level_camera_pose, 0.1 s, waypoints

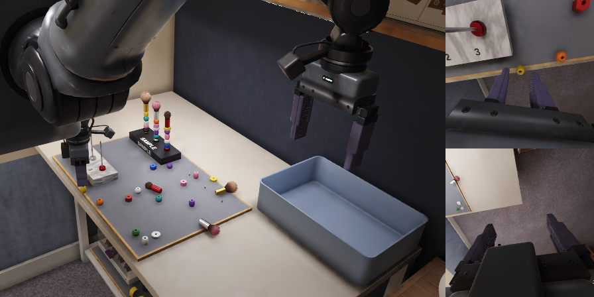R 176 306 573, 0 100 0, 63 0 -78, 94. L -355 730 1064, 0 100 0, 31 0 -95, 38. Base. Camera 792, 4 49 87, 100 -7 0
R544577393500600500563500422094 L411683516500600500531500405038 B500500500

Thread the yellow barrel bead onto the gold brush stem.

L411683516501600500531500405038 B500499500
